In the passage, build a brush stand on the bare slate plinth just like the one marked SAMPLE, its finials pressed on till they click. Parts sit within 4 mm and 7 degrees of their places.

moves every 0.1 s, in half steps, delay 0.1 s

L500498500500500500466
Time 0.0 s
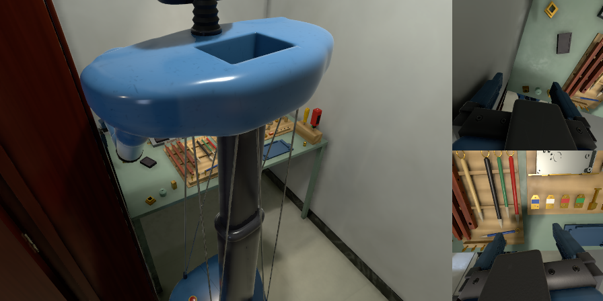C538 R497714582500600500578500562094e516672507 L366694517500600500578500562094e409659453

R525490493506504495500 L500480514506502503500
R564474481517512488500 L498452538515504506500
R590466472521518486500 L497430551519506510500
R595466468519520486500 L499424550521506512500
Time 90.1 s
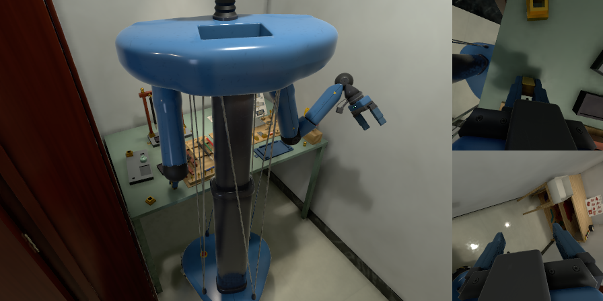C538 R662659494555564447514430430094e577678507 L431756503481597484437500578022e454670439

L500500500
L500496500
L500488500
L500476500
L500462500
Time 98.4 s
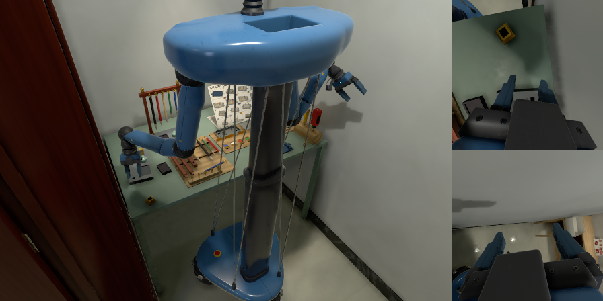C538 R669659565570564470538430440094e584678547 L383739501503596474401500486046e455680485

L498500496
hold
hold
hold
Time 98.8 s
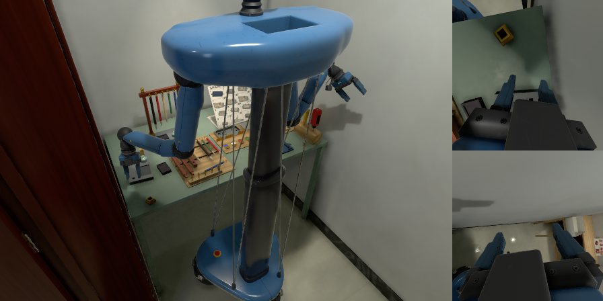C538 R668658563571564470538430439094e584678547 L383739500503597474401500486046e455680485

hold
hold
hold
L516492484498486500506
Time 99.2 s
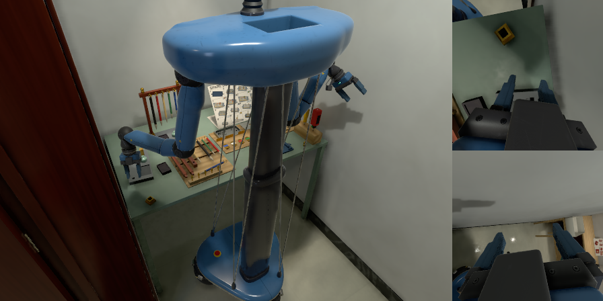C538 R669659564571564470538430439094e584678547 L383739501503597474401500487046e455680485

L533484470496470500500
L540482465498464502500
L540486463500464502500
L536492464502466502500
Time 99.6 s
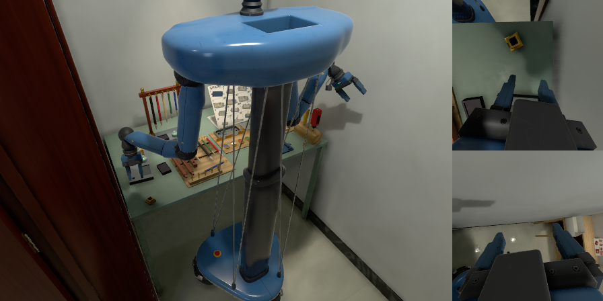C538 R669659564571564470538430439094e584678547 L390736494508596474406498466052e461681482

L532496464502466502500
L529500467502466502500
L527504469500466500500
L527508471500464500500
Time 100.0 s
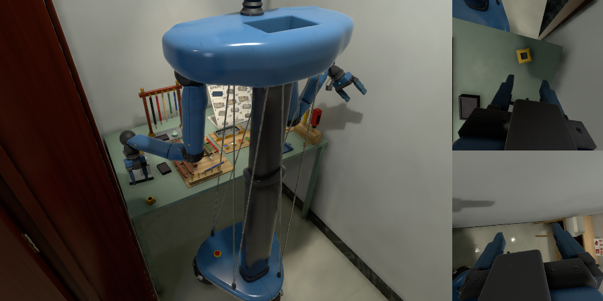C538 R669659564571564470538430439094e584678547 L397735487513597479418498442052e467682479

L527516473500464498500
L527532475500468498500
L528546479502472498500
L521542486502482498500
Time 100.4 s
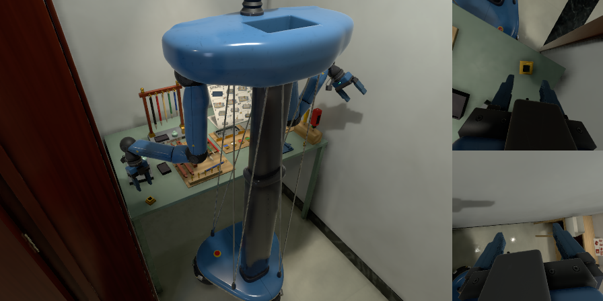C538 R669659564571564470538430439094e584678547 L403741481519597483436499423052e471682478

L507528493
hold
L500502500
hold
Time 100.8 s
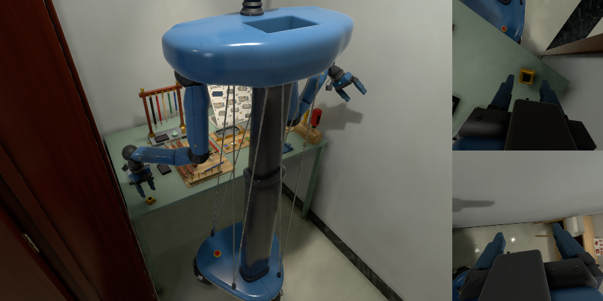C538 R669659564571564470538430439094e584678547 L405746480521597485440500420052e472682478

L500500500
L500502500
L500514500
L502530500
